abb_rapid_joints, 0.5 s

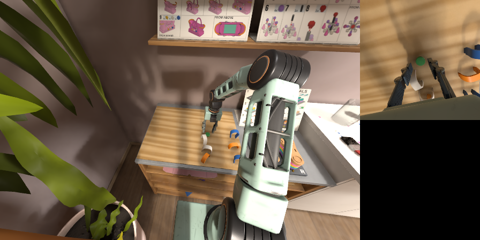R joints 12 45 18 95 -19 42 16, 560 12 64, 0 0 -100, 0 -100 0, 52. Torso joints 376. Base. Camera 0 144 714, 69 8 -72, 12 -99 0
MoveAbsJ [11.9,45.4,18.2,95.3,-19.5,42.3,15.6], vmax, fine, tool0;
g_MoveTo 51.5;
Set_torso [376.4];
Set_base [0.0,0.0,0.0];

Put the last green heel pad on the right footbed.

MoveAbsJ [11.0,48.6,16.9,95.1,-20.4,39.1,16.2], vmax, fine, tool0;
